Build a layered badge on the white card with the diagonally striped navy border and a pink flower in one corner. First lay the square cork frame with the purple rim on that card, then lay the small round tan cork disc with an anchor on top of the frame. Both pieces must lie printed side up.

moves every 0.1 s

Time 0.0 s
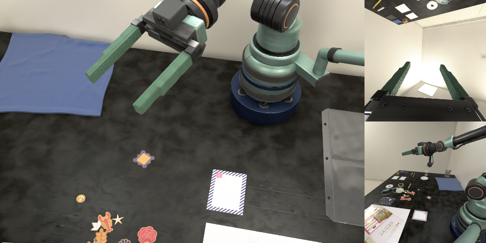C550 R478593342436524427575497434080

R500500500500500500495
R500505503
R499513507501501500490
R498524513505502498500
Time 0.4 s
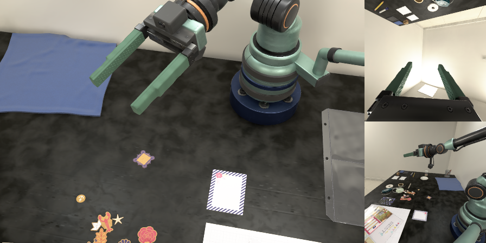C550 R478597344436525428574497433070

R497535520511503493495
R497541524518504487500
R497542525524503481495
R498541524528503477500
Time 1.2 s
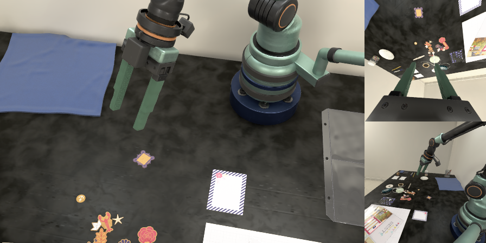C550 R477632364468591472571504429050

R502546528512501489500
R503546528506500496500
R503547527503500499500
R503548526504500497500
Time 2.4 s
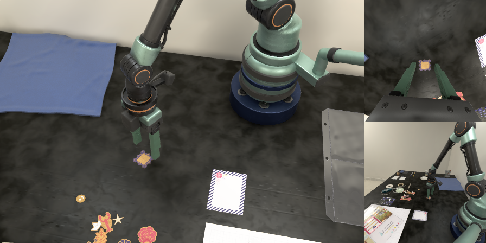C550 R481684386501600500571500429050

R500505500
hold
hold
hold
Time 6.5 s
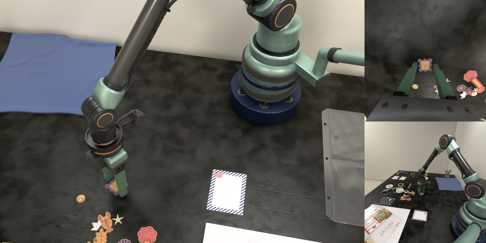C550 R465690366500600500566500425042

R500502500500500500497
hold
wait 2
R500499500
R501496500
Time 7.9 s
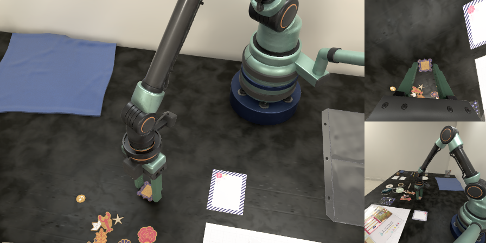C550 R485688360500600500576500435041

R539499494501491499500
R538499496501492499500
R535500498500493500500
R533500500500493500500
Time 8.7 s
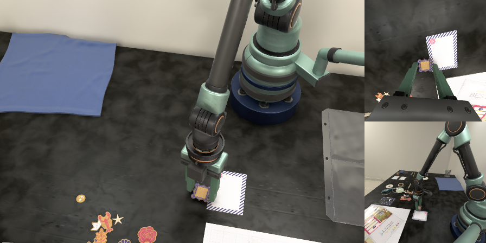C550 R512688359500600500589500454041

R522501504501495500500
R519501504501495500500
R517501504500495500500
R515501504500496500500
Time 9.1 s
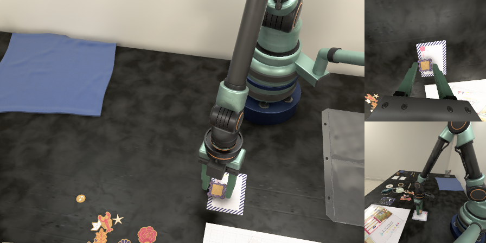C550 R521688361500600500592500460041

R513502504500497500500
R511502504500497500500
R508502503
R505502502500498500500
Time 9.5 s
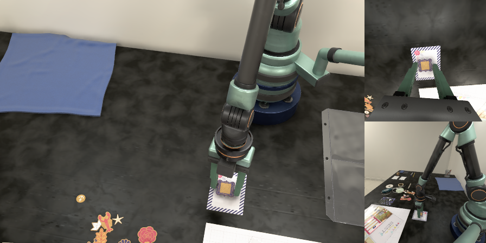C550 R525689362500600500593500463041

R503502501
hold
hold
R500500500
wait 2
R501502499
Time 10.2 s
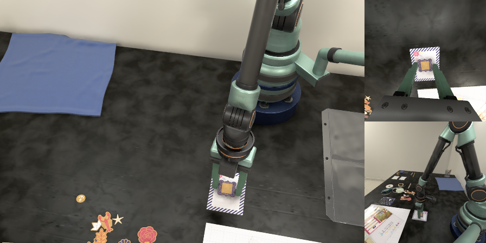C550 R525690363500600500593500464041

R501503497500499500500
hold
R500500499500500500509
hold
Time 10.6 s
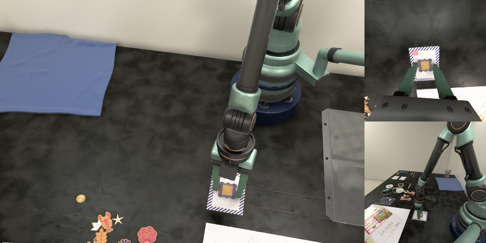C550 R525690362500600500594500465041

hold
hold
hold
R500498500
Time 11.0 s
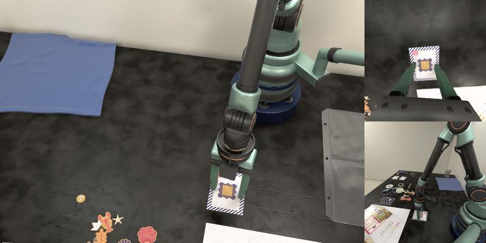C550 R525690362500600500594500465050

R499495500
R496490498500501500500
R491487496498502501497
R479485490491506504500
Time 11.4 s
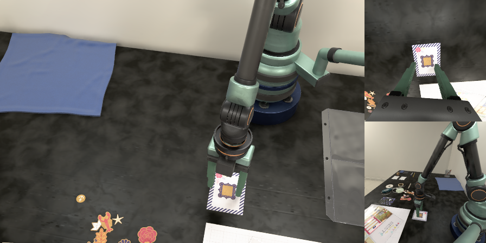C550 R522686360499600497593500462047

R467486485485509507500
R458489483484511509497
R453492485485512509500
R450494488488512507497
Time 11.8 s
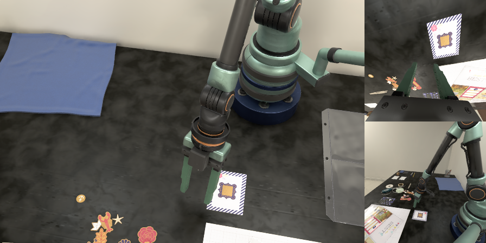C550 R505681354485596477585501448041

R448496491492512506500
R448498494496511503497
R447500497498511501500
R448501501501511499497
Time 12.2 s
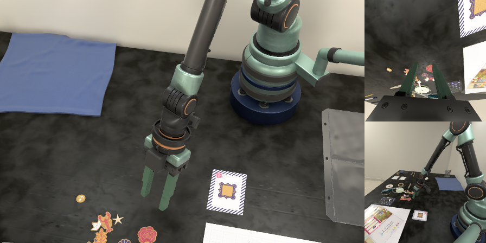C550 R484681351478594475575500434035

R449502503503511497500
R450503506506511494497
R450505508508510491500
R452507510510509489497
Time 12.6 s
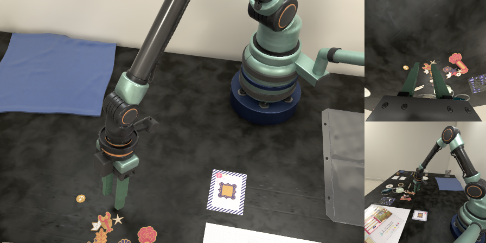C550 R463682353485598488564500423029

R456508511510509488500
R464509510508507489500
R470510509506506491500
R480511506503504495500
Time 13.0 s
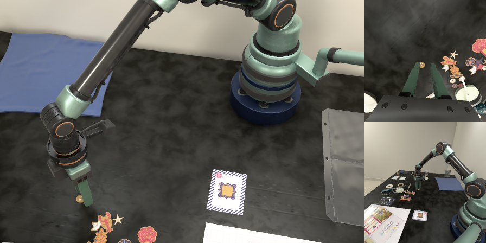C550 R448686357500600500556500417029

R489510503501502498500
R495507501
hold
hold
hold
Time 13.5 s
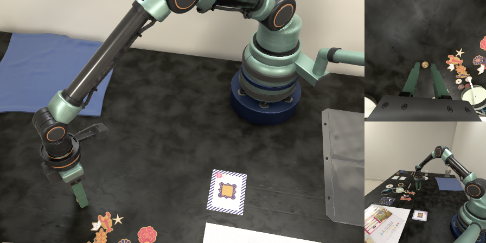C550 R447689358501600500555500417029

R500502501
R500505501
R501506501
R501504500
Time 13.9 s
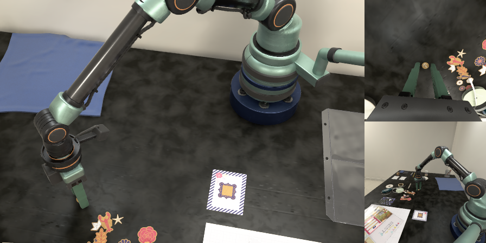C550 R447690358501600500555500417029

R500502500
hold
hold
R500502500500500500497
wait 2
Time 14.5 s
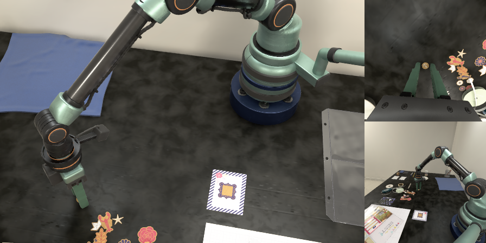C550 R446690358500600500555500417026

R500502500500500500497
hold
R501502500500500500497
hold
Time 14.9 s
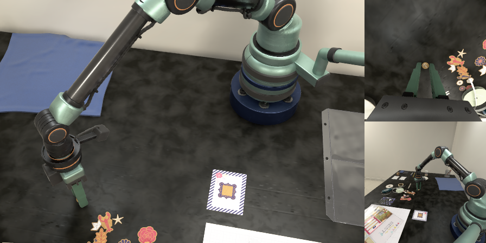C550 R446690358500600500555500417022

R501502501500500500497
hold
R500502500500500500497
hold
R501502500
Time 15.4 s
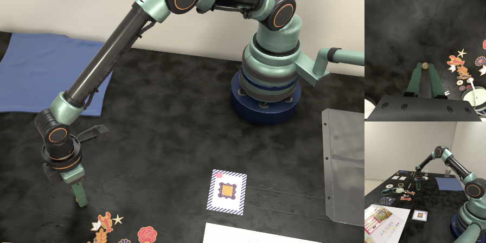C550 R446690358500600500555500417018

R501502501500500499496
R501502501500500499508
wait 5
R501499500
R501496500500500500500
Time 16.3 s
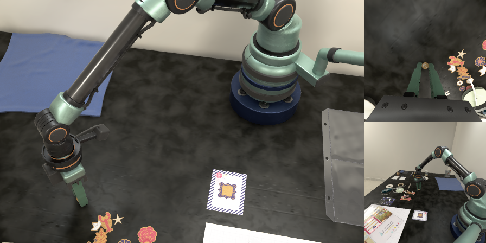C550 R447690358500600500555500417019

R504495498
R509496497500499500500
R516497495500497500500
R522498493500495500500
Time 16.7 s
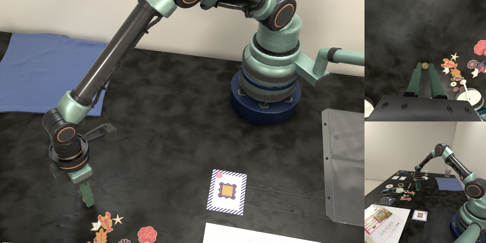C550 R452689357500600500558500418019

R530499491500494500500
R536499491500493499500
R541499492500492499500
R543499493500492500500
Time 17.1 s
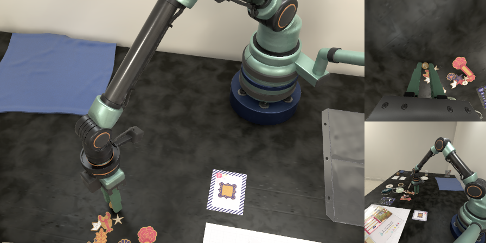C550 R467688353500600500566500425019

R545499495500492500500
R545499497501491499500
R544500499501491499500
R542500500500491500500
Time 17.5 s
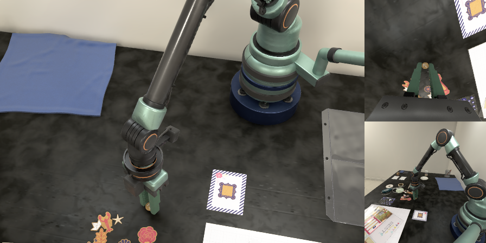C550 R486688352500600500575500434019

R540500502500492500500
R537500504500492500500
R534500506500493500500
R532500506500493500500
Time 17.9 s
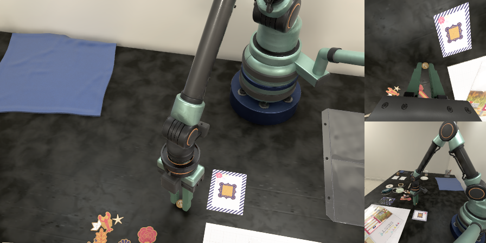C550 R502688354500600500582500443019

R530500507501493500500
R528501508501494499500
R526501508500494500500
R524501508500494500500
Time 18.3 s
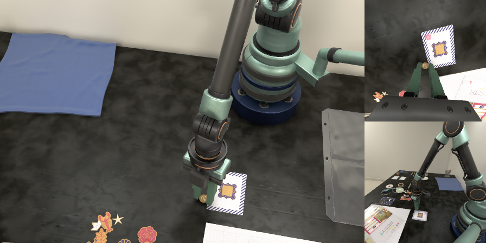C550 R513688357500600500587500451019

R521501508500495500500
R518501507501496500500
R516501507501496500500
R514501507500496500500
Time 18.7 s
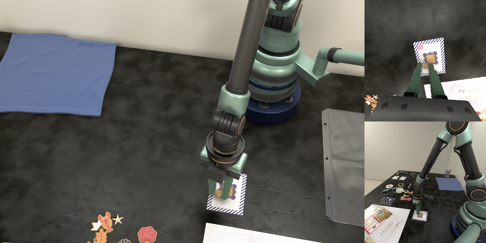C550 R521689360500600500590500457019

R512501506500497500500
R510501505500497500500
R508502504
R505502503500499500500
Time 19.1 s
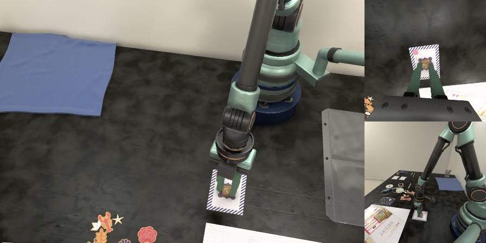C550 R525689362500600500592500460019

R502502502
R501501501
hold
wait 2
R500501500
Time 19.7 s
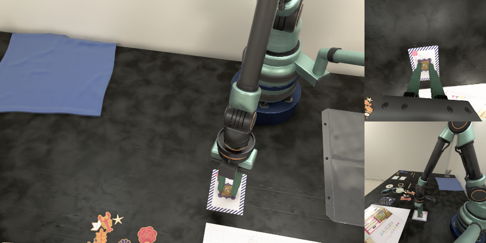C550 R525690362500600500592500460019

hold
hold
R500500500500499500510
R500500500500499500509
R500500500500500500500
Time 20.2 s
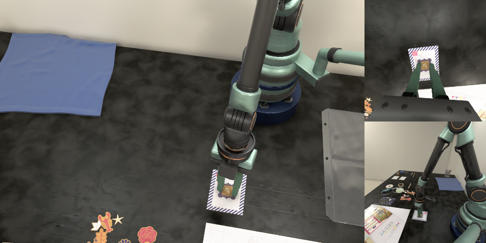C550 R525690362500600500592500461028

hold
hold
R500498500
R500494500
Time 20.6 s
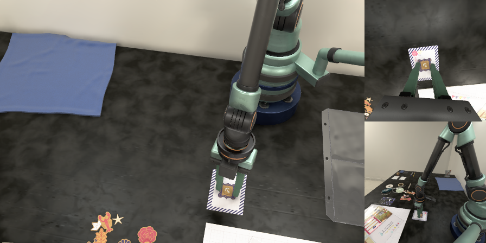C550 R525689362500600500592500460028

R500488500499500500500
R499481498497500501500
R497470494489500505500
R495461490482500508500
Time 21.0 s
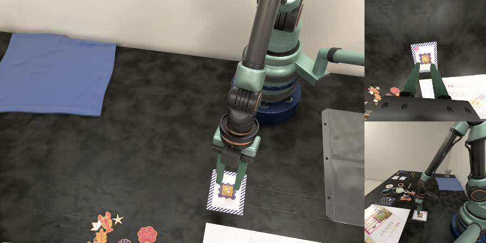C550 R525679360495599489592500461028

R494458486481500508500
R494462484485500506500
R495469487491500504500
R496477491
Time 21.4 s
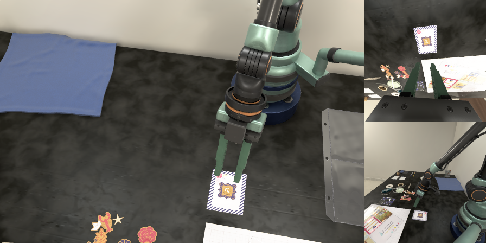C550 R522664355488595471592500461028

R498488495
R499496498500500500500
hold
hold
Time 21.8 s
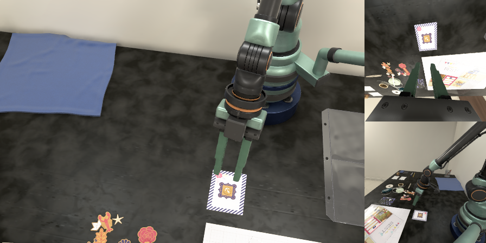C550 R522662354488595471592500461028

hold
hold
hold
hold
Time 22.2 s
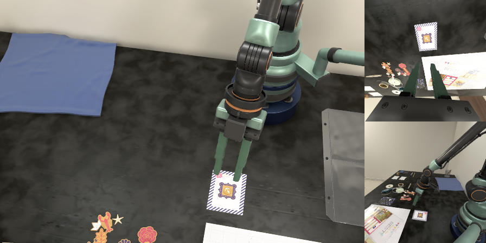C550 R522662354488595471592500461028

hold
hold
hold
hold
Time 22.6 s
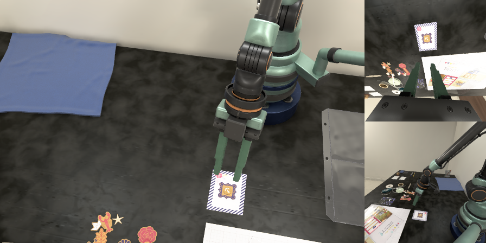C550 R522662354488595471592500461028

done
